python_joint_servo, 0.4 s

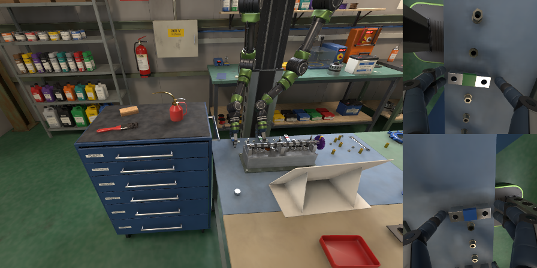R joints 29 -21 78 39 -28 122, 293 -302 17, -3 1 -100, -100 2 3, 86, tips 0 -52 145, 12 51 147, -12 50 147. L joints -67 12 43 -49 -53 -84, 295 -112 16, -1 7 -100, 100 0 -1, 89, tips 0 55 145, 12 -51 146, -12 -51 147. Torso joints 841. Base. Camera 1364 -581 802, -83 4 -56, 6 100 -2
right.servo_j([0.504, -0.365, 1.367, 0.679, -0.491, 2.134])
right.gripper.move(0.086)
right.move_thumb(0.000, -0.052, 0.145)
right.move_index(0.012, 0.051, 0.147)
right.move_middle(-0.012, 0.050, 0.147)
left.servo_j([-1.173, 0.215, 0.753, -0.856, -0.930, -1.473])
left.gripper.move(0.089)
left.move_thumb(0.000, 0.055, 0.145)
left.move_index(0.012, -0.051, 0.146)
left.move_middle(-0.012, -0.051, 0.147)
torso.move(0.841)
base.move(0.000, 0.000, 0.000)

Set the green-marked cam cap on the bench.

right.servo_j([0.502, -0.390, 1.433, 0.632, -0.523, 2.189])
left.servo_j([-1.170, 0.170, 0.874, -0.813, -0.980, -1.545])
left.gripper.move(0.086)
left.move_thumb(0.000, 0.053, 0.145)
left.move_middle(-0.012, -0.052, 0.147)
